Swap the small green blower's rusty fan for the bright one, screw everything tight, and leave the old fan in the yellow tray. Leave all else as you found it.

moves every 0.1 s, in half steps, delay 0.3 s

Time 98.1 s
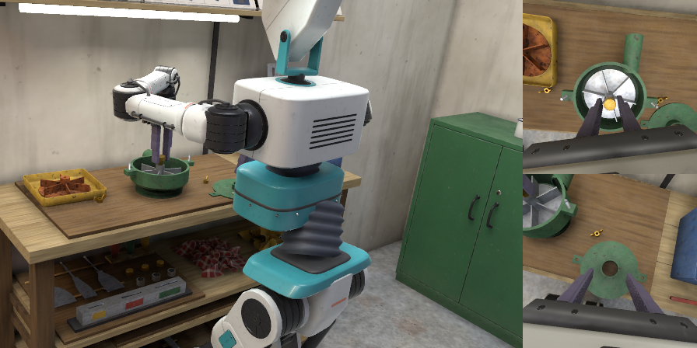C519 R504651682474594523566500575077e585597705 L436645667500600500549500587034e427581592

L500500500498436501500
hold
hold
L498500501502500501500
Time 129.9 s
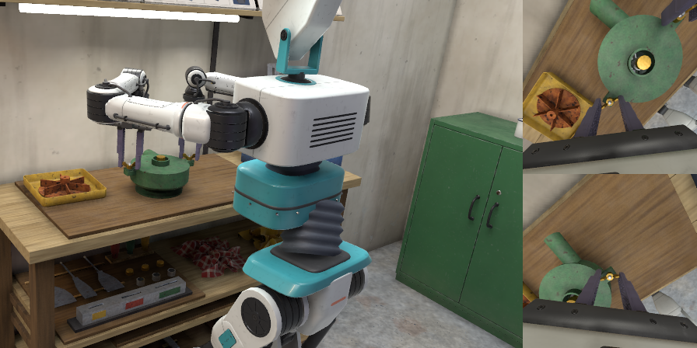C519 R456646684500600500600500494041e530588695 L415646649500600500600500494040e416579574

hold
R500500500500498500515 L501500502500498500516
hold
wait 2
L500500500
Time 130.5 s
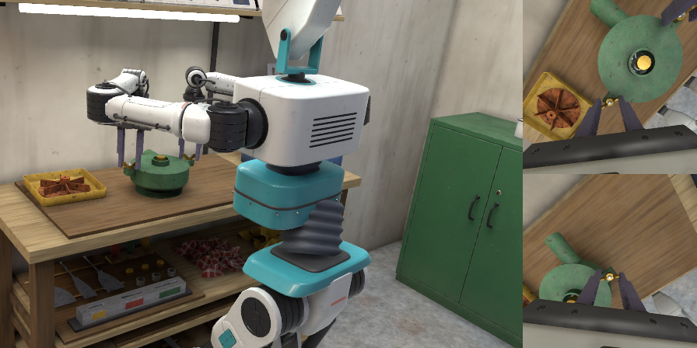C519 R456646684500600500600500494041e530588695 L415646649500600500600500494040e416579574

hold
R500488500 L499490498
R500468500 L500470500
R506446498 L499450496
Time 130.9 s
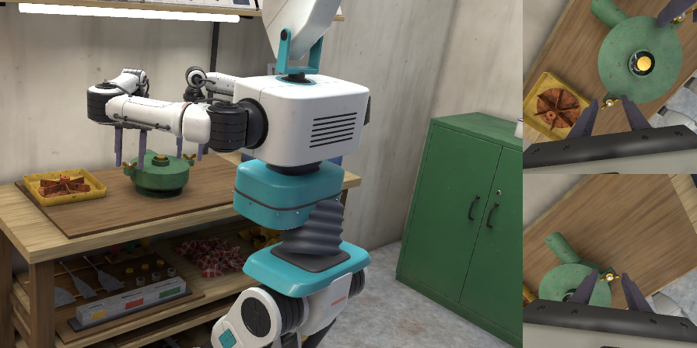C519 R456646684500600500600500494056e530588695 L415646649500600500600500495056e416579574

R513432496500498500500 L501436489
R528436496506480505511e527464519 L499436475505486503510
R548452494512450513500e558472535 L499450454514462511500
R567466493519430515522 L496462432521442515522
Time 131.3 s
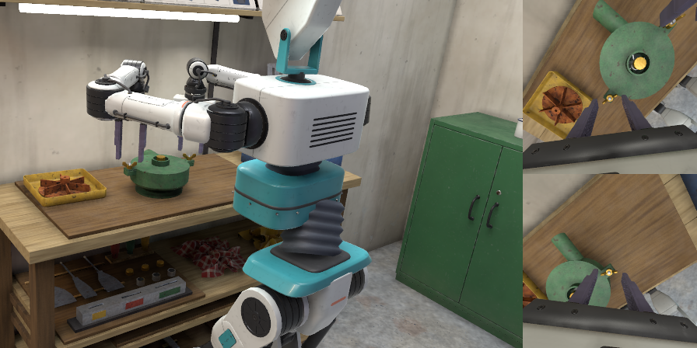C519 R457637684500600500600500495056e530584696 L415638648500600500600500495056e416577573

R578472489525422513500 L496468418527434513500
R578476489526424511527 L496474416528434508508
R572478491526432509500 L496478424526442505500
R560482492523444506504 L496484439522454504504
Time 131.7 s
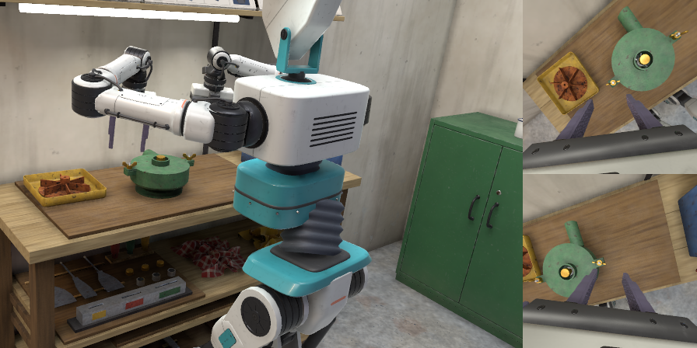C519 R469627683488599510593508535070e542579702 L415627636489599511596507527078e412572559

R544488495517460501500 L497488455515466502500
R524494497510476499500 L498494473508480500500
R508498500 L499498490504492499500
hold
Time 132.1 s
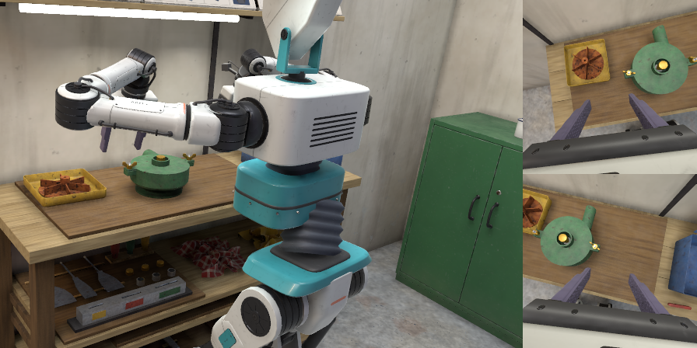C519 R484623681474595519566503575090e561577708 L414623621478595524577502564090e411572535

R500500500500500500500
hold
hold
hold
